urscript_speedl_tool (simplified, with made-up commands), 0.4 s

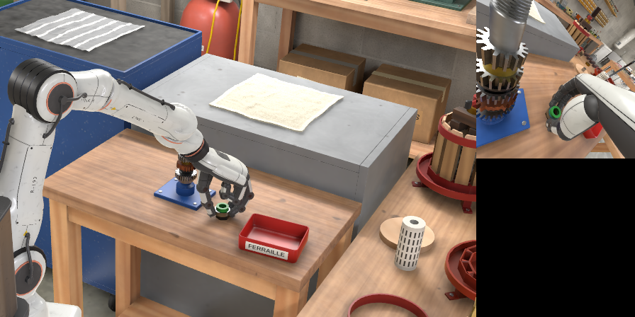R 35 1061 1687, 1 100 1, 95 -1 32, 29, tips 21 42 176, 34 93 178, 9 92 177, -15 61 79, -31 60 72. Camera 1088, 3 48 88, 100 -7 0

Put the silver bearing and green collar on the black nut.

speedl(in_tool([0.000, 0.000, 0.000, 0.00, 0.00, 0.00]), a=5)
rq_move(192)
set_thumb([-0.002, -0.026, 0.006])
set_index([0.002, 0.019, 0.003])
set_middle([0.000, 0.018, 0.004])
set_ring([0.000, 0.000, 0.000])
set_little([0.000, 0.000, 0.000])
